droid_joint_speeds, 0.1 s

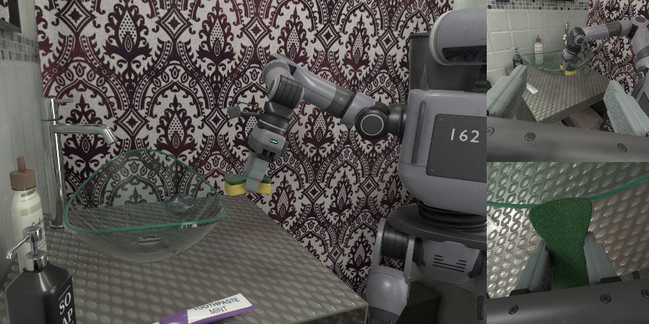R joints -8 114 8 114 -88 78 84, 392 -476 164, 19 -29 -94, -82 -57 1, 38. L joints 61 26 -8 131 -84 73 4, 317 69 422, 17 -98 -7, -98 -16 -11, 94. Torso joints 302. Camera 1082 -199 400, -89 -38 -25, -40 92 3

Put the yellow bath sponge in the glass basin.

[0.05, -0.10, -0.05, -0.71, 0.02, -0.01, -0.98, 0.60, -0.01, 0.00, 0.01, 0.00, 0.01, 0.00, -0.01, 0.00, 0.000]
